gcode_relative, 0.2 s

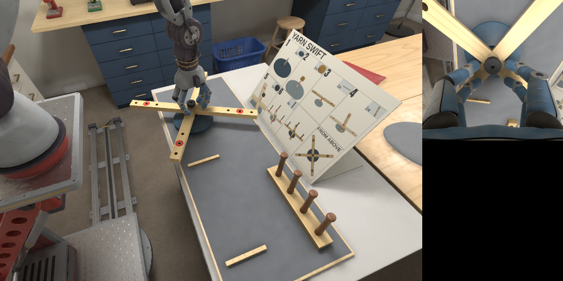R 583 125 98, 0 0 -100, 98 21 0, 43, tips 19 -30 147, 18 29 147, -18 30 147, -18 -29 147. Base. Camera 448 -479 608, 20 63 -75, 94 -35 -4

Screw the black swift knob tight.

G91 G1 X6.6 Y4.3 Z-0.1 A0.0 B0.0 C24.7 S43.1
